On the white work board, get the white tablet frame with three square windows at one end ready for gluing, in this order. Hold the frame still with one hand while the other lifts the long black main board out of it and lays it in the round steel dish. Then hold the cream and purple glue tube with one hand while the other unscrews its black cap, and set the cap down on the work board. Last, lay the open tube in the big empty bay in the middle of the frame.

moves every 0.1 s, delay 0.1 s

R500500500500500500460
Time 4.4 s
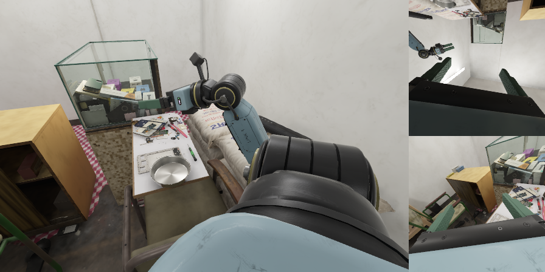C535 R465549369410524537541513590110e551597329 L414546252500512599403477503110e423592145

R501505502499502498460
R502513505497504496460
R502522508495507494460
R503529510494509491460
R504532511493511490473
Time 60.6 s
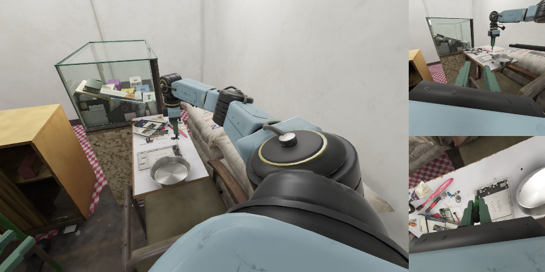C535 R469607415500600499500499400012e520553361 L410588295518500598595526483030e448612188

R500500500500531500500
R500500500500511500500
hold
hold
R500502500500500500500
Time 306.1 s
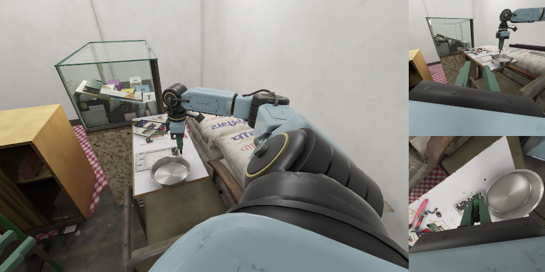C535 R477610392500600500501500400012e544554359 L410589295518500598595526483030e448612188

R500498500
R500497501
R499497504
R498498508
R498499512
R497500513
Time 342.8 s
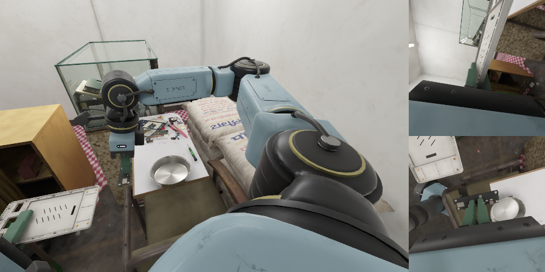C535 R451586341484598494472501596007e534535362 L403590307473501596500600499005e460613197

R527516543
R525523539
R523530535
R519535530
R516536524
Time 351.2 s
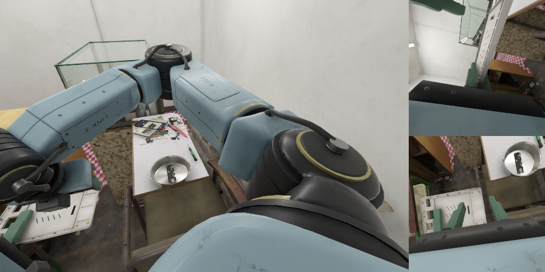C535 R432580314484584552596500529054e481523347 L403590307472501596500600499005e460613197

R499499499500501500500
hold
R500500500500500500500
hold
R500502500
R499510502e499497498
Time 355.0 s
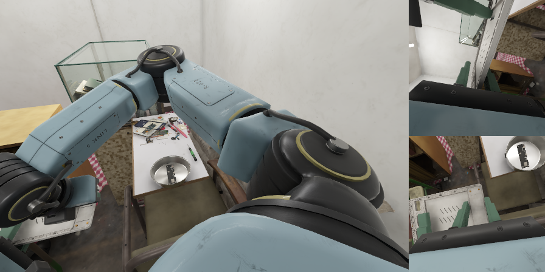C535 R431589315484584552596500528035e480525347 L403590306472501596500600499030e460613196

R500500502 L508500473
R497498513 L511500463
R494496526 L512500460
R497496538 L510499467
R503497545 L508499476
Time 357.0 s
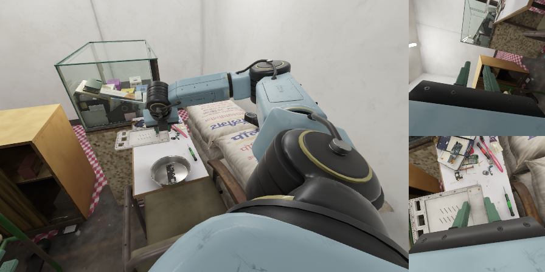C535 R462595403485584552596500528035e543535361 L409589286472501596500600499030e468617179

R510536524500500501500e498504499
R504543511e492505502
R501543502e488506502
R500535497
R500524496
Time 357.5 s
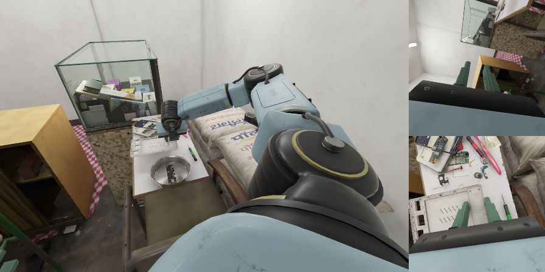C535 R465616409484584552596500528035e539538362 L409590286472501596500600499030e469617179

R501513498
hold
hold
R500500498
R502506492
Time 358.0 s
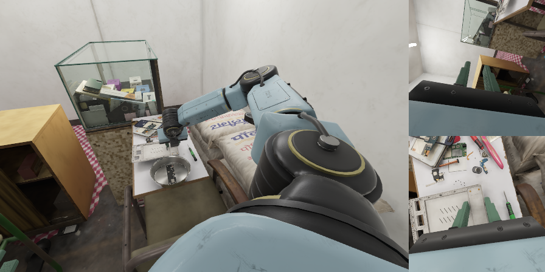C535 R465619408484584552596501528035e538538362 L409590286472501596500600499030e468617179

R504512486
R504512487500501500500
R502509490
R501506494
hold
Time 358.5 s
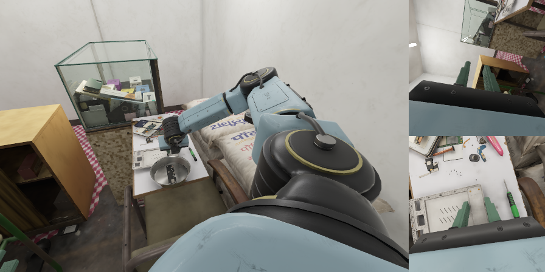C535 R467624403485584552596500528035e538540362 L409590286472501596500600499030e468617179

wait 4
R500499501
hold
hold
R500500500
hold
hold
R500501500
R500502500
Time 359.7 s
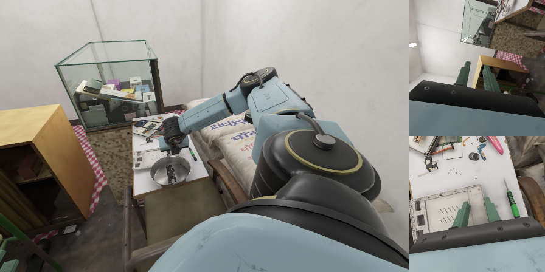C535 R467624403485584552596500528035e538540362 L409590286472501596500600499030e468617179

R500503500
R500503500
R500503500
R500504500
R500504500
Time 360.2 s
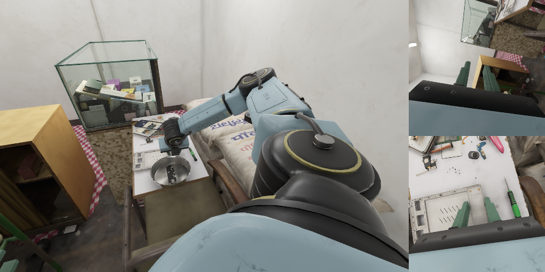C535 R467626403485584552596500528035e537540362 L409590286472501596500600499030e468617179

R500500500
hold
hold
hold
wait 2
R500500500500500500513
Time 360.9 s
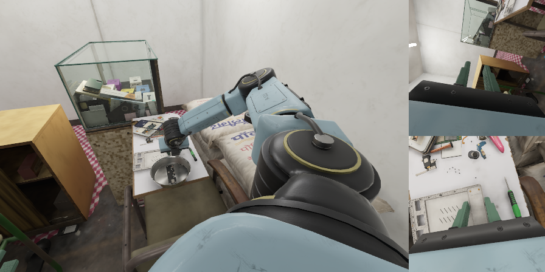C535 R467626403485584552596500528035e537540362 L409590286472501596500600499030e468617179

hold
hold
hold
R500497500
R501485501
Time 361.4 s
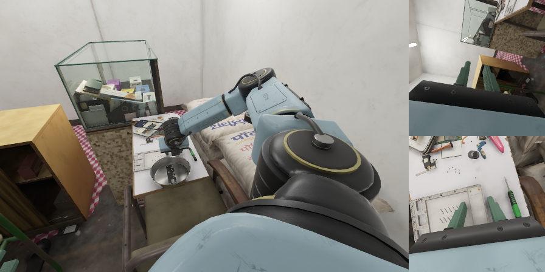C535 R467625403485584552596500528048e538540362 L409590286472501596500600499030e468617179

R501472504501499500487 L500498500
R502463516503497501500 L500489500
R503461529505495502500 L500479500
R504464539506494503500 L500469500
R504467545507493504500 L500464500
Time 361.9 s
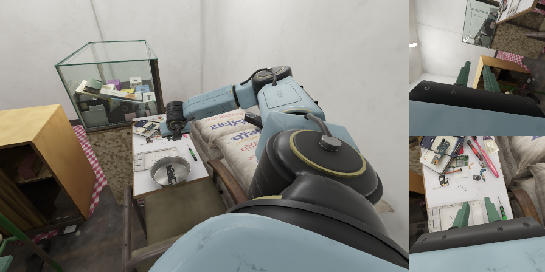C535 R468607414479580557594501534035e546538360 L409581285472501596500600499030e468617184

R504468547508493504500 L500464501
R505468547508493503500 L500467501
R505469546508492503500 L500473500e490496515
R504469546508492504500 L499481500e491497509
R504469544508493504500 L500490500
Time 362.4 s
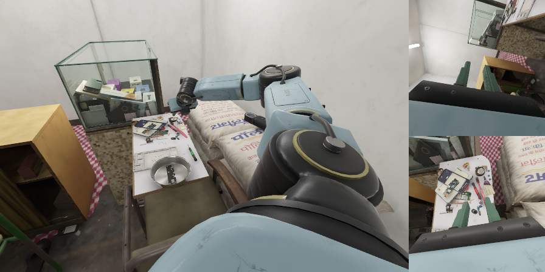C535 R471590440465569563588501547035e547537360 L409565286472501596500600499030e464614193

R504471540508493503500 L500497500
R504477533507494502500
R503484524505496502500
R501492512
hold
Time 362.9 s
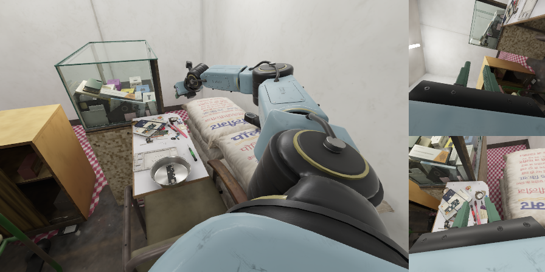C535 R473579455457562566584500555035e543536361 L409565286472501596500600499030e464614193

hold
hold
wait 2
R500501499
hold
R500501500
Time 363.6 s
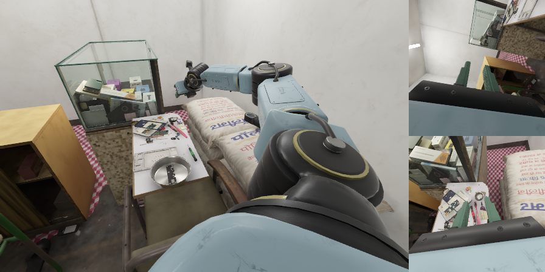C535 R472579455457561566584500555035e543536361 L409565286472501596500600499030e464614193

hold
hold
R500501500
R500504500e500501500 L500504500e500504500
R500511500e500508500 L500511500e500511500
R500517500e500516500 L500518500e500518500
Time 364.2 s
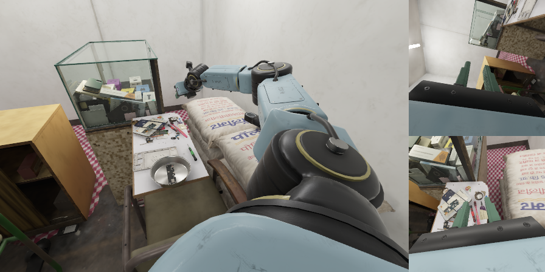C535 R472580455457561566584500555035e542535361 L409565286472501596500600499030e464614193

R500523500e500521500 L500523500e501521499
R500526500e499522500 L500526500e502522497
R501524500e500521500 L500523500e501521498
R500520500e500520500 L500520500e500520500
R500519500e500520500 L500519500e500520501
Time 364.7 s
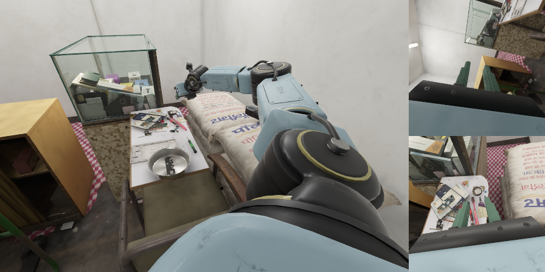C535 R472581455457561566584500555035e542535361 L409566285472501596500600499030e465615192

R500521500e500521500 L500521500e500521500
R500520500e500521500 L500521500e500521500
R500520500e500521500 L500521500e500521500
R500520500e500521500 L500520500e500520500
R500520500e500520500 L500519500e499520501
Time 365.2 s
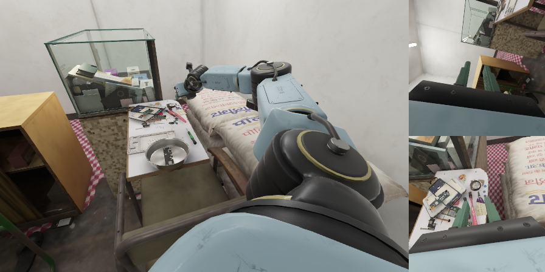C535 R472581455457561566584500555035e542535361 L409566285472501596500600499030e465615192

R501519500e500520500 L500518500e499520502
R500514500e501519500 L500514500e497519504
R500508500e501512500 L500508500e498512503
hold
hold
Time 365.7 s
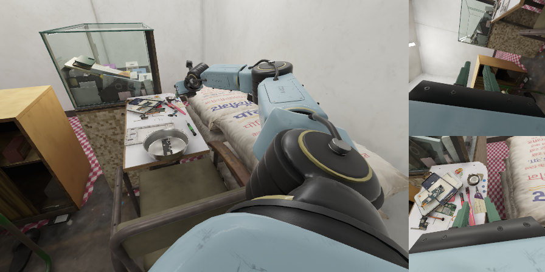C535 R472579455457561566584500555035e543535361 L409564285472501596500600499030e464614194

hold
hold
R499502501
R496507508
R492513515
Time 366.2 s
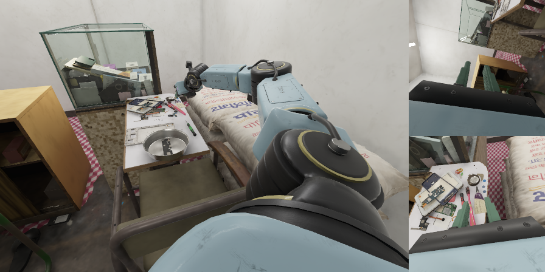C535 R472581456457562566584500555035e540535362 L409565286472501596500600499030e464614194

R488518520
R487521522
R489520518500500500500
R493517511
R497510505
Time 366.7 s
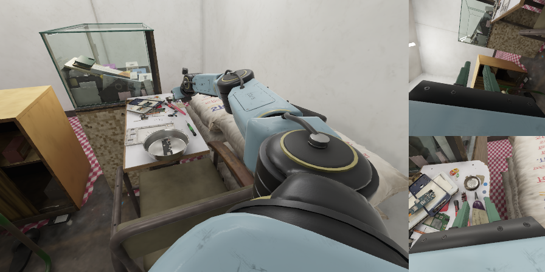C535 R466591465457562566583500555035e520542362 L409565285472501596500600499030e464614194

hold
hold
hold
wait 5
R500502500
R500503500
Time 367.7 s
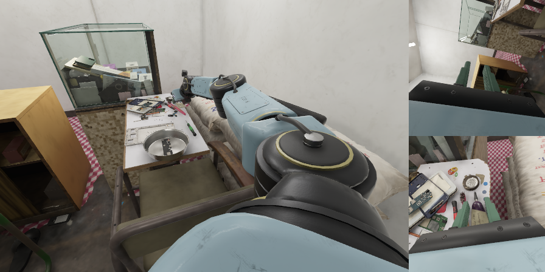C535 R466592466457562566584500555035e518544362 L409565285472501596500600499030e464614194

R500504500
R500503501
R500503501
R500504500
R500504500
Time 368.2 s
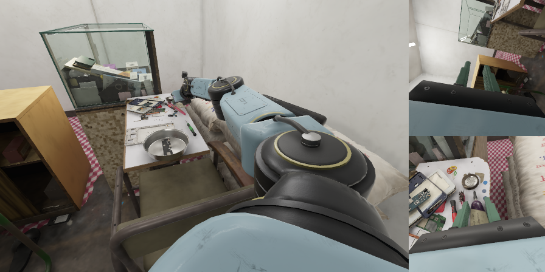C535 R466593466457562566584500555035e517545362 L409565286472501596500600499030e464614194

R500500500
hold
hold
hold
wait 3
R501499500500500500465
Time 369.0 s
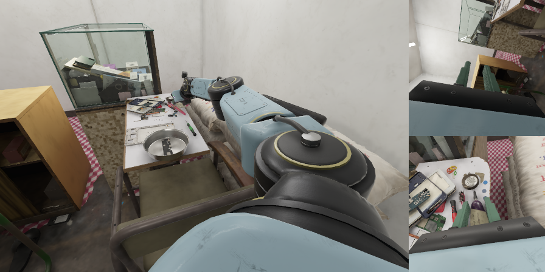C535 R466593466457562566584500555035e517545362 L409565285472501596500600499030e464614194

hold
hold
hold
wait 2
R500486499 L502497503500504500492
R499471498 L503493506500508500500
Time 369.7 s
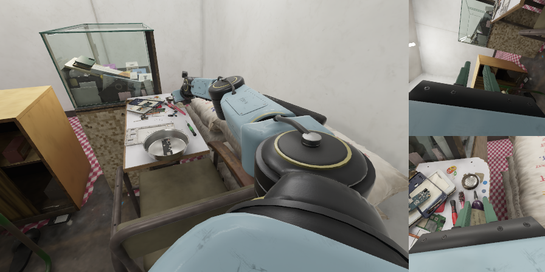C535 R466593466457562566584500555027e519543362 L409564286473501596500600499030e463614193

R497459493500499500500 L504490508500512500500
R494456485499497500500 L506489511500514500500
R490461472499496500500 L507487512500516500500
R485471460499494499500 L507487511500516500500
R481482453499493499500 L506488510500515500500
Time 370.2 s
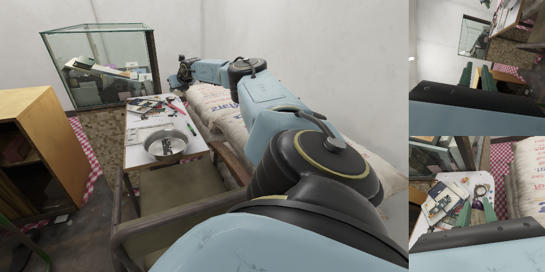C535 R462572457454562564581500559027e534531362 L412558291498500600499600500022e447610195

R479490449499492499500 L506488509500514500500
R479494448499492499500 L504491507500511500500
R479495448499492499500 L503494505500508499500
R478495447499491499500 L502496502
R479496448499491498500 L501498501500501500500
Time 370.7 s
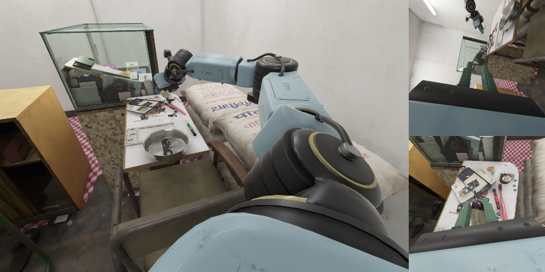C535 R450566426446564555571499571027e545532360 L415553295519500598500600500022e438605198

R479496448498492498500 L500500500
R479496448498492499500
R478495447499492499500e497496500
R479495447499492499500e494494501
R479495448499492498500e490493502
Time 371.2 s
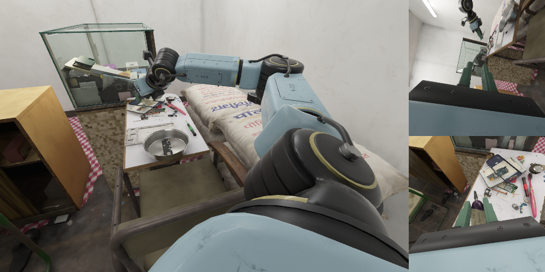C535 R440563401441565547561498579027e545531360 L415553295519500598500600500022e438605198

R480496448499492498500e487493502
R479495448499491499500e485492502
R480495449499492499500e483491502
R480495448498492499500e479487501
R480494448499492499500
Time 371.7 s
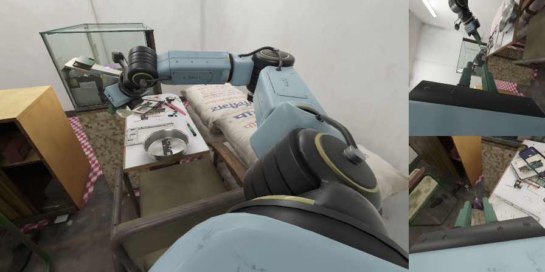C535 R428561372436568537548498588027e536526361 L415553295519500598500600500022e438605198

R480494449499492499500
R480495448499492499500
R480495448499492499500
R480495448499492498500e466482495
R480495448499492498500
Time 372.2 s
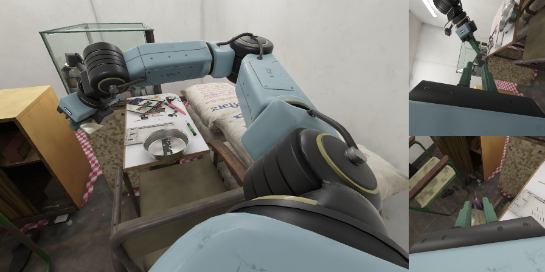C535 R417557344433569526535499594027e520518360 L415553295519500598500600500022e438604198

R480494449499492499500
R481495451499493499500
R482495454499493499500e466486487
R486496463499494500500e474488488
R490496473500496500500
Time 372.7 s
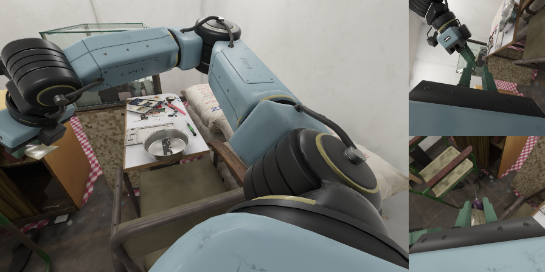C535 R407555317432572515522500598027e502511355 L415553295519500598500600500022e438605198

R495498485500498500500
hold
hold
hold
L502500512
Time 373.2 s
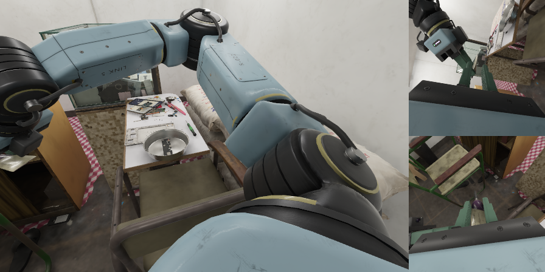C535 R405554312431571514519500598027e499510353 L415553295519500598500600500022e438605198

R500500500 L505500524
L506500531
L506500532501500500500
L505500529
L504500522
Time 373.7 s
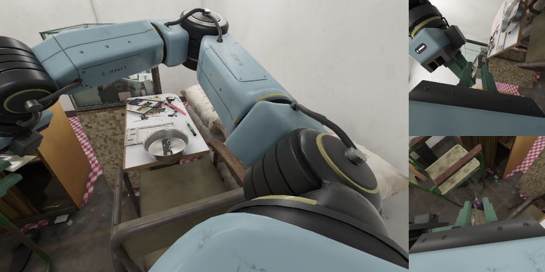C535 R405554312431571514519500598027e499510353 L417553309519500598500600500022e439601208

L503500513
R500501499
hold
L500500500500500500479
hold
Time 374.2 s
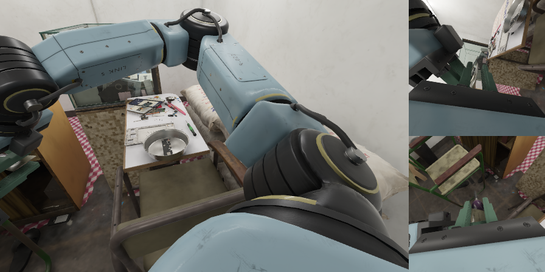C535 R405554312431571513519500598027e499510353 L418553314519499598500600501021e440600210

hold
hold
hold
hold
R500500500500500500513
hold
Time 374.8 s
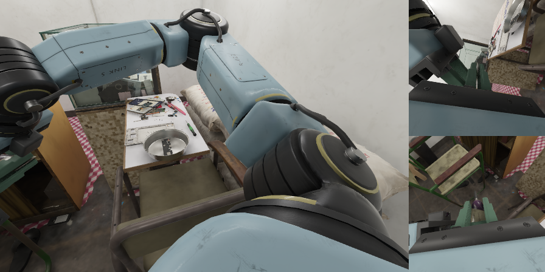C535 R405554312432572513519500598031e499510353 L418553314519499598500600501005e440600210

hold
hold
R503494500 L499507500
R508485499 L499519500
R514476497500500499484 L500527499
